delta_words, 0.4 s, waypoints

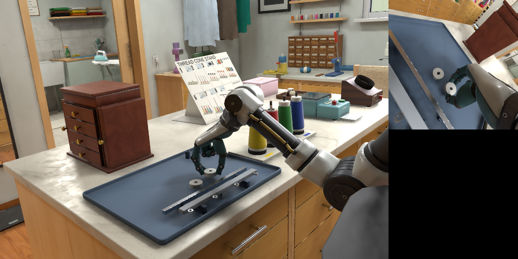R 18 386 880, 0 100 0, -94 0 33, 29, tips 15 23 124, 23 68 125, 6 68 125, -10 40 63, -21 39 56. Base. Camera 416, -2 29 96, 100 7 0

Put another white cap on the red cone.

R right 17 up 68 away 17 cw 1 close 15t501511498i499493499m500495498r500500496l500500497 B500500500
